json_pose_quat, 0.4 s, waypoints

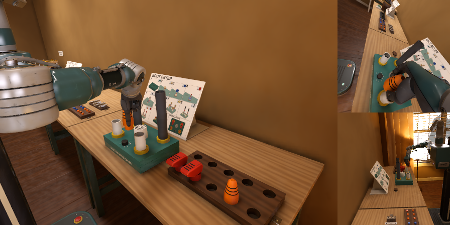R 335 -259 195, -6 3 -100, 49 87 0, 34, tips 15 20 124, 24 69 125, 6 69 125, -10 43 56, -22 42 51. Base. Camera 1 -892 498, 60 71 -37, 75 -66 -5
{"arm": {"position": [0.335, -0.259, 0.195], "rotation": [0.032, -0.253, -0.967, -0.007], "gripper": 0.034, "thumb": [0.015, 0.020, 0.124], "index": [0.024, 0.069, 0.125], "middle": [0.006, 0.069, 0.125], "ring": [-0.010, 0.043, 0.056], "little": [-0.022, 0.042, 0.051]}, "base": [0.000, 0.000, 0.000]}

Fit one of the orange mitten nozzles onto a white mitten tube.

{"arm": {"position": [0.354, -0.124, 0.196], "rotation": [0.034, -0.148, -0.988, -0.006], "gripper": 0.020, "thumb": [0.017, 0.041, 0.119], "index": [0.023, 0.059, 0.123], "middle": [0.006, 0.058, 0.122], "ring": [-0.010, 0.044, 0.055], "little": [-0.021, 0.041, 0.052]}}
